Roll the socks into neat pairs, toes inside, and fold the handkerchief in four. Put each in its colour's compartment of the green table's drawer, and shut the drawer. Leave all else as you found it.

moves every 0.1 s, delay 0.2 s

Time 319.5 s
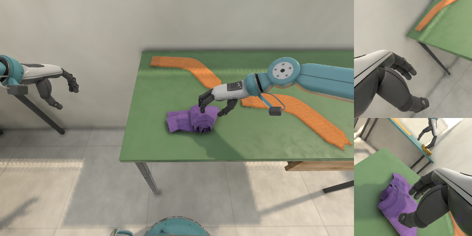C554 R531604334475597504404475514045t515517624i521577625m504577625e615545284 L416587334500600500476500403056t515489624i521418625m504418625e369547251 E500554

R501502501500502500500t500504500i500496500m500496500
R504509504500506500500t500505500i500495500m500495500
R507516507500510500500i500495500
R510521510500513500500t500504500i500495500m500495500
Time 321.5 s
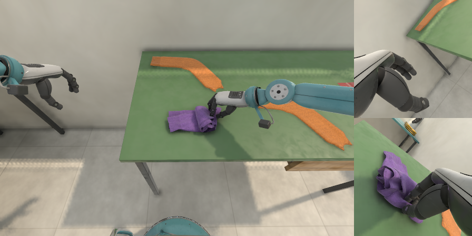C554 R536615341477597511412475540006t515533626i522553626m504554627e617547282 L416587334500600500476500403056t515489624i521418625m504418625e369547251 E500554

R498500498499499498500t501517495i498487496m500494496e497493505
R492492498497496494500t502526490i498481492m501491494e491482513
R484483499496493490500t503530487i498479490m501490494e483474520
R477475499495491487500m501490495e476469524
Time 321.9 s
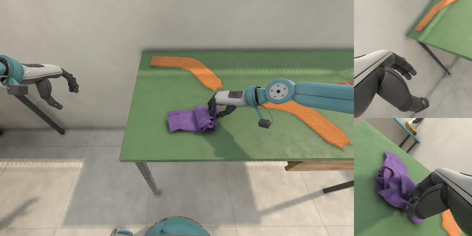C554 R536615340479597510411477540003t515535625i521553626m504553626e616546283 L416587334500600500476500403056t515489624i521418625m504418625e369547251 E500554

R472473498495490486500e469468526
R468477497495490485500
R464482497496490484500
R461488496496489484500i498480491
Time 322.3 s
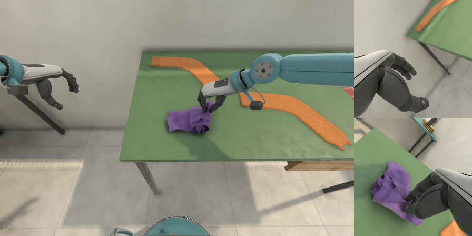C554 R526605339496600502404496528002t516535625i521552626m504553626e607535292 L416587334500600500476500403056t515489624i521418625m504418625e369547251 E500554

R459494496497489485500
R459501496498489484500e440491519
R460508496498489484500e435496515
R462515496499489483500i498480491
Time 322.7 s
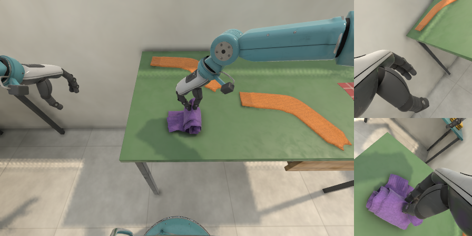C554 R511601337519598498403520513002t516535625i521552626m504552626e586527302 L416588334500600500476500403056t515489624i521418625m504418625e369547251 E500554

R467520496500489483500m501491495
R474521497500490485500i498480491
R482517498500492489500t502531487
R491509498501496494500
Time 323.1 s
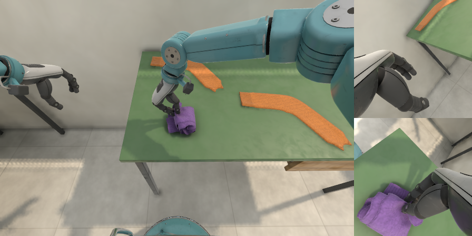C554 R497608336543590501410543497002t517534625i522551626m504551625e559528307 L416588334500600500476500403056t515489624i521418625m504418625e369547251 E500554

hold
hold
hold
hold
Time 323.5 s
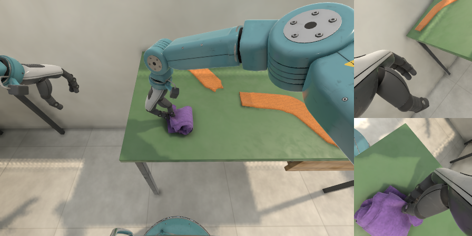C554 R494611335550586504414550493002t517534625i521551626m505551625e548532306 L416587334500600500476500403056t515489624i521418625m504418625e369547251 E500554

R500499500e502504501
R500498500t501523491i499488495m500498498e503505501
R500498500t499503497i500509501m499512501e503505501
Rt498486499i500521500m499523501e502505501
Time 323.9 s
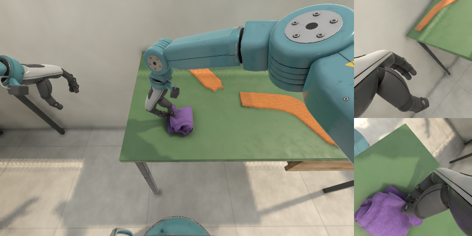C554 R494610335550587504414550493002t517534625i521551626m505551625e549532306 L416587334500600500476500403056t515489624i521418625m504418625e369547251 E500554

R500500500t498481499i499525499
Rt499480500i499521498m500517500
R500499500t500491500i499510499m500508500e502505500
R500498500i500502500m500503500e502507501
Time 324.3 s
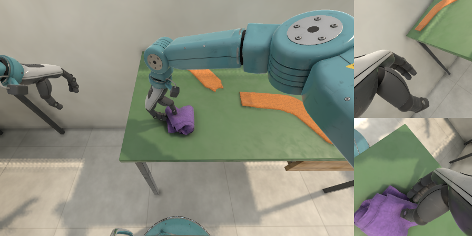C554 R494610335550587504414550493035t515522624i521572626m504572626e550534306 L416587334500600500476500403056t515489624i521418625m504418625e369547251 E500554

R499494500e501504501
R498490500500500501500e503500501
R501485500500500504500e512500502
R506484501499500508500
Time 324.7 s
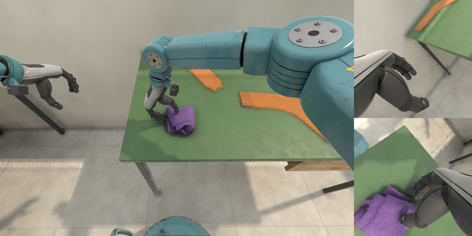C554 R493608335550587504414550493046t515516624i521577625m504577626e550536306 L416587334500600500476500403056t515489624i521418625m504418625e369547251 E500554

R514489501498500514500
R520494501498500521500
R527498502498500526500
R530500502498500528500
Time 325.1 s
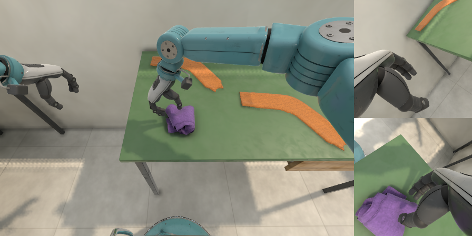C554 R496603336536593503407536492046t515516624i521577625m504577626e560536307 L416587334500600500476500403056t515489624i521418625m504418625e369547251 E500554

R531502502497500529500e561530479
R530502502497500529500
R526503503498500525500
R521503502499500519500
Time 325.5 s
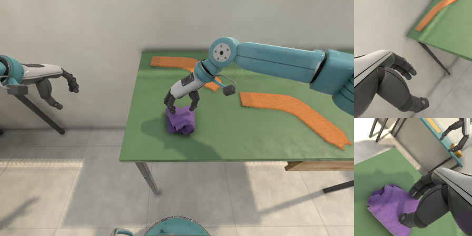C554 R507603336495600499400495492046t515516624i521577625m504577626e587546302 L416587334500600500476500403056t515489624i521418625m504418625e369547251 E500554

R511502501499500511500
R504501501
hold
hold
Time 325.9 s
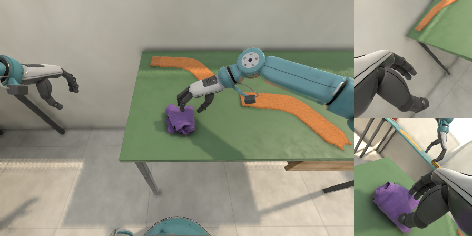C554 R513604337472596498404472492046t515516624i521577625m504577626e599557294 L416587334500600500476500403056t515489624i521418625m504418625e369547251 E500554

hold
hold
R499499502499507500500t500496500i500505500m500505500 L504502506t500499500i500501500
R498498504498515499500 L508503514
R498498507498522498500i500504500e511485497 L511503520500499500500
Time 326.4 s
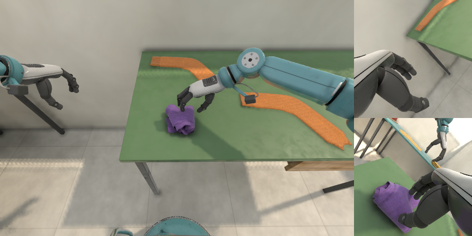C554 R513604337472596498404472493046t515516624i521577625m504577626e599557294 L416587335500600500476500403056t515489624i521418625m504418625e369547251 E500554

R498498508497526498500i500501500 L512503523501498500500
R497496508497527498500 L513503524501497500500
R497497508497526499500 L513503524
R497497507496525499500e500482504 L513504523500498500500
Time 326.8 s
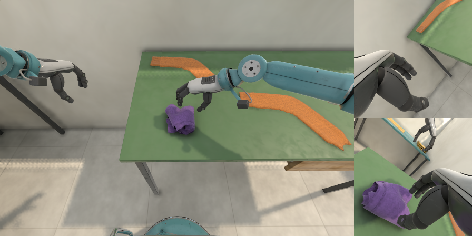C554 R512603341475597503407475526054t515513624i521581625m504581626e603552293 L421589343500600500478500402054t515488624i521419625m504418625e373552259 E500554

R497497506496525499500e498497502 L513504523501498500500
R496496508497527499500 L513503524501498500500
R496496510497528498500 L513502525501498500500
R497497510497529498500 L514504525501498500500
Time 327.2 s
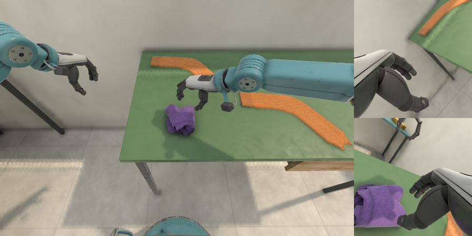C554 R511602343479598507422479559054t515512624i521581625m504581626e604545294 L426590353501600500481501402054t515488624i521419625m504418625e380557269 E500554

R497497510497529499500 L514504525501498501500
R497496510497529499500 L514504525501498501500
R496496510497529498500e476503513 L514503525501498500500
R496497510497529498500e472500514 L513504525501498500500e520499519
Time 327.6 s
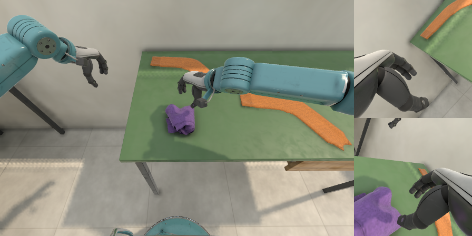C554 R510600348485598510452484586054t515512624i521581625m504581626e599551296 L432592364500600501484501401054t515488624i521419625m504418625e388559279 E500554

R497497510497529498500 L514504525501498500500
R497496510497528498500 L514503525501498500500
R497497509496528498500 L514504525500498500500
R496497510496528498500 L514503526501497500500
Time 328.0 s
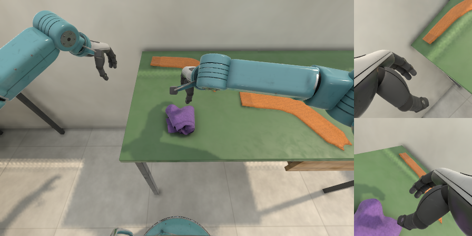C554 R509599352491599510492489599054t515512624i521581625m504581626e588552301 L438593375500600502487502401054t515488624i521419625m504418625e397559287 E500554

R496498510496528498500e462494509 L514503526
R497497510497528498500e462490508 L514503525501498500500
R497496510497528498500e461492505 L513504525501498500500
R497497508497525498500 L512503523501498500500
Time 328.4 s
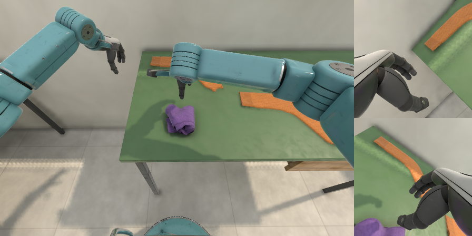C554 R508598356497600506532495595054t515512624i521581625m504581626e572551305 L443595386500600502490502401054t515488624i521419625m504418625e408558295 E500554

R497498507498521498500 L511503519501498500500
R498499505499514499500 L507502512
L503501505
hold
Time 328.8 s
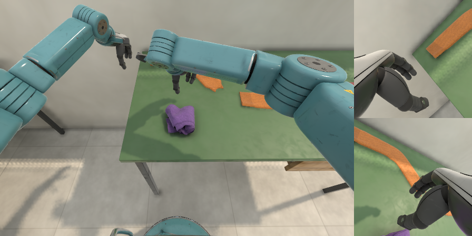C554 R506597359501600503562497578054t515512624i521581625m504581626e557549306 L448596394500600503492503400054t515488624i521419625m504418625e420555301 E500554

hold
R501500500
B503496500
B511488500
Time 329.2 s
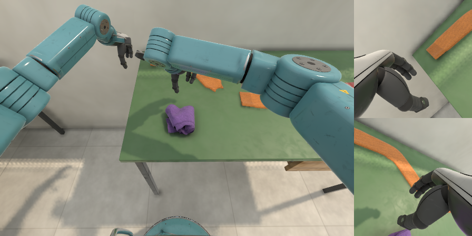C554 R506597359502600503564497577054t515512624i521581625m504581626e555549306 L449596395500600503493503400054t515488624i521419625m504418625e422554301 E500554

B522477501
B531467502
B536460502
B538458502
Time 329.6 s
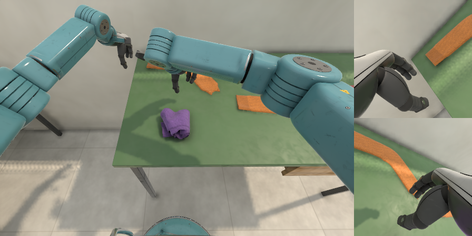C554 R507596359502600503564497577054t515512624i521581625m504581626e554549304 L449596395500600503493503400054t515488624i521419625m504418625e421554300 E500554

B536461501
B531467501
B522476501
B512487501
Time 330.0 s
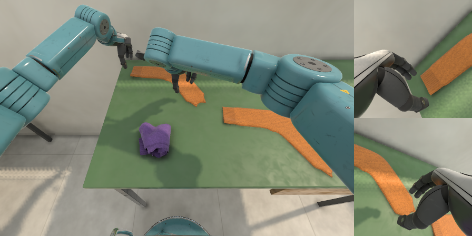C554 R507597359501600503564497577054t515512624i521581625m504581626e553549304 L449596395500600503493503400054t515488624i521419625m504418625e420554299 E500554

R498499498500500499500
hold
hold
hold
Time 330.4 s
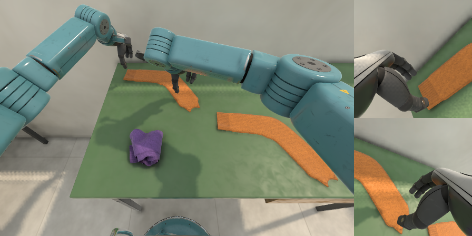C554 R506597359502600502564497577054t515512624i521581625m504581626e555549306 L449596395500600503493503400054t515488624i521419625m504418625e422554301 E500554

R501500501
hold
hold
hold
R500509499t500503500i500497500m500497500 L500509500t500497500i500503500m500503500
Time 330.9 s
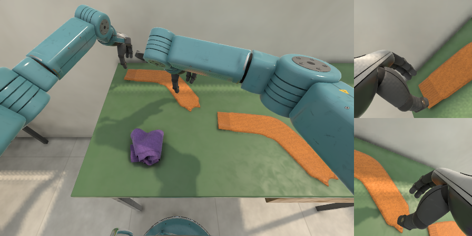C554 R507596359502600502564497577054t515512624i521581625m504581626e555549306 L449596395500600503493503400054t515488624i521419625m504418625e422554301 E500554

R499518499t500506500i500495500m500495500 L500518499t500495500i500505500m500505500
R499525498i500495500m500495500 L500525499t500495500i500505500
R499527498t500505500i500495500m500494500 L500528499500501500500t500496500i500505500m500505500
R499528498t500504500i500495500m500494500 L500529499t500496500i500505500m500505500
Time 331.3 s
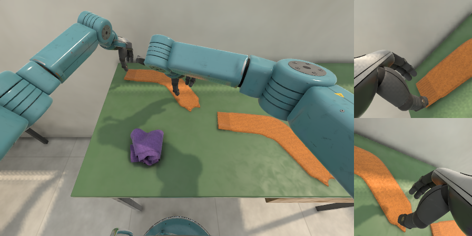C554 R506601359502600502564497577047t515516624i521578625m504578626e555551305 L449601395500600503493503400048t515485624i521422625m504422625e423556301 E500554

R499528498t500504500i500495500m500494500 L500528499i500505500m500505500
R499526498t500504500i500495500m500494500 L500525500t500496500i500505500m500505500
R499521498t500504500i500495500m500494500 L500522499i500505500m500505500
R500513499t500504500i500495500m500494500 L501513500t500496500i500505500m500505500
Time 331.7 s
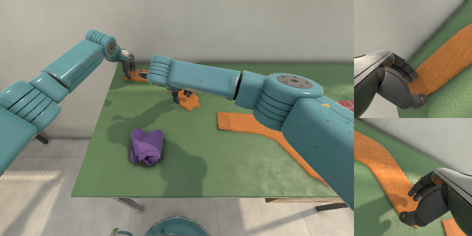C554 R506613358502600502564497577036t515521624i521572625m504571626e553557303 L449613395500600503492503400038t516481624i521428625m504427625e425561300 E500554

Rt500504500i500495500m500494500 L500505500t500496500i500505500m500505500
Rt500504500i500495500m500494500 Lt500496500i500505500m500505500
Rt500505500i500495500m500494500 Lt500495500i500505500m500505500
Rt500506500i500495500m500495500 Lt500495500i500505500m500505500
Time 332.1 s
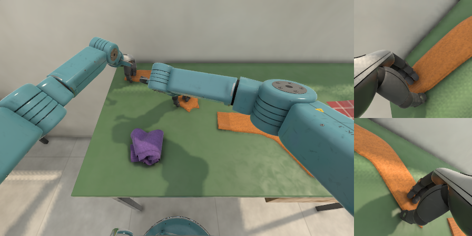C554 R506617358502600503564497577027t515523625i521566625m504564626e553560303 L449617395500600503492503400030t515478624i521434625m504433625e427562300 E500554

Rt500506500i500495500m500495500 Lt500494500i500505500m500505500
Rt500507500i500494500m500495500 Lt500494500i500506500m500505500
Rt500507500i500494500m500495500 Lt500494500i500506500m500505500
Rt500508499i500494500m500495500 Lt500493500i500506500m500505500
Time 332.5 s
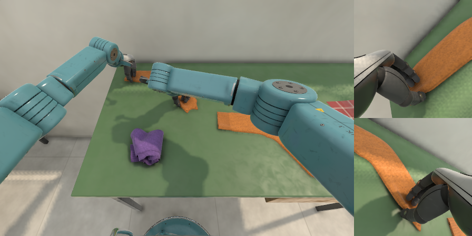C554 R506617358502600503564497577017t515527625i521560626m504558625e553560303 L449617395500600503492503400021t515475625i521440626m504439625e427562300 E500554

Rt500509499i500494500m500495500 Lt500493500i500506500m500505500
Rt500509499i500494499m500495500 Lt500493499i500506499m500505500
Ri500494499m500495500 Lt500492499i500507499m500505500
Rt500505500i500494499m500496500 Lt500493500i500506499m500505500
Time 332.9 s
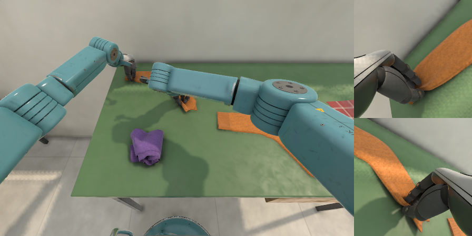C554 R506617358502600503564496577003t515535625i521553626m504551625e553560303 L449617395500600503492503400009t515469625i521446626m504445625e427562300 E500554

Rm501500500 Li500505499m500505500
Rt501512496i499493497m500496498 Lt500493500m500505500
R500502499t502522491i498487494m501492496 L499502499t500495499i500501500m500502500
R500492499t503529487i497481491m501489495e503493503 L499492499t501486496i499508497m500504498
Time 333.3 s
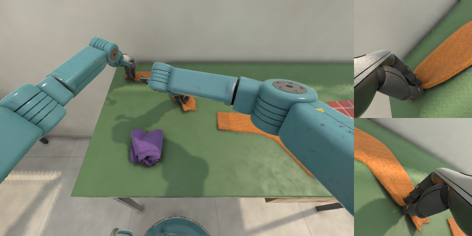C554 R506617358502600503564496577000t515536625i522550626m504549626e553560303 L449617395500600504492504400000t515465625i521451625m504450626e427562300 E500554

R500479500e505486504 L499480500t502476491i498515494m501508496
R500465500e505481505 L499465500t503469486i497520490m501510494
R500457500i497483492e505479505 L500456500t504470487
R500454500e504478505 L500454500
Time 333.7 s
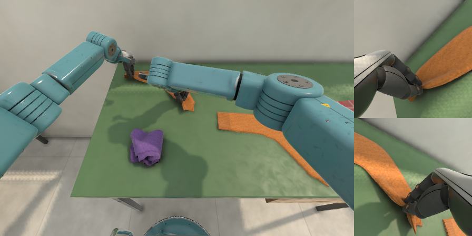C554 R506611358502600503564497577000t516536625i522549625m508548626e554557303 L449611394500600503492503400000t514463625i520451625m504452626e425561300 E500554

R500454500e504477504 L501454500
R500454500e502471504 L500454500
R500456500e501463504 L499456500
R500462500e501463502 L500462500
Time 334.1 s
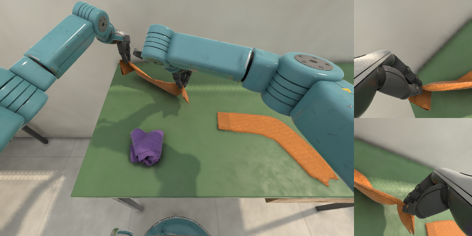C554 R506592358502600503564497577000t516536625i522548625m508548626e555548306 L449592394500600503492503400000t514462625i521452625m503452625e421554301 E500554

R500470500e501470500 L500470500
R500483500e500483500 L500483500
R500494500 L500494500
hold
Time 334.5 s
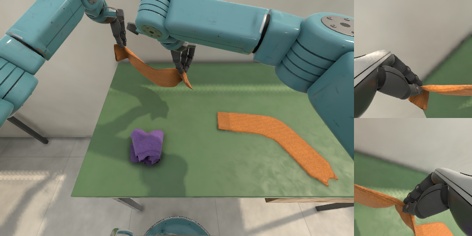C554 R506577358502600503564497577000t516536625i522548625m508548626e556534307 L449577395500600503492503400000t514462625i521452625m503452625e421546303 E500554

hold
hold
hold
R499501500 L500501500
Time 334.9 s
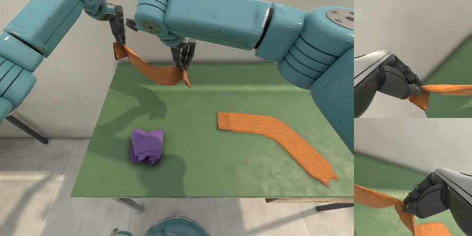C554 R506576358502600503564497577000t516536625i522548625m508548626e555532307 L449576394500600503492503400000t514462625i521452625m503452625e421545303 E500554

R499501500
hold
hold
hold
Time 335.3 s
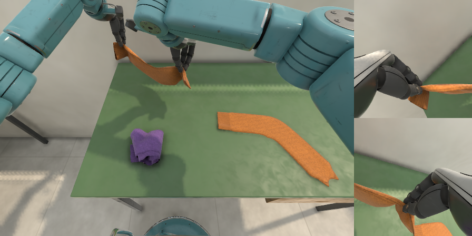C554 R506576358502600503564497577000t516536625i522548625m508548626e555532307 L449576394500600503492503400000t514462625i521452625m503452625e421545303 E500554

hold
hold
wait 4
B498495500
B494484500
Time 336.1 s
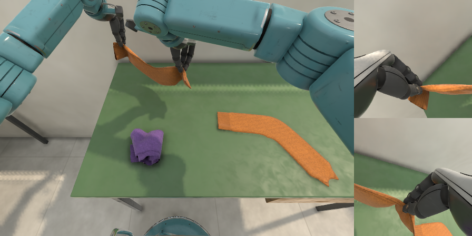C554 R506576358502600502564497577000t516536625i522548625m508548626e555532307 L449576394500600503492503400000t514462625i521452625m503452625e421545303 E500554

B490473500
B487462500
B485454500
B482447500
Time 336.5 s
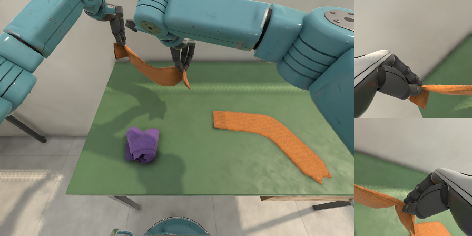C554 R506576358502600502564497577000t516536625i522548625m508548626e556532307 L449576394500600503492503400000t514462625i521452625m503452625e422545303 E500554

B480442500
B479439500
B479439500
B480440500
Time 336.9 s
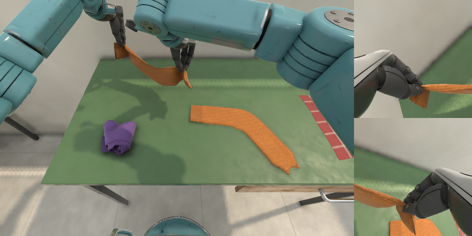C554 R506576358502600502564497577000t516536625i522548625m508548626e555532307 L449576394500600503492503400000t514462625i522452625m503452625e421545303 E500554

B481444500
B483450500
B485458500
B488466500
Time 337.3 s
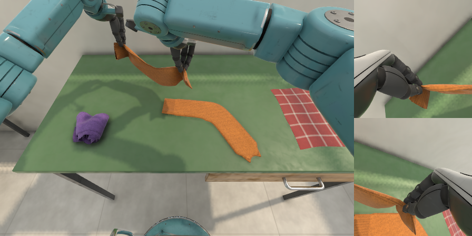C554 R506576358502600503564497577000t516536625i522548625m508548626e555532307 L449576394500600503492503400000t514462625i521452625m503452625e421545303 E500554

B492476500
B496488500
hold
hold
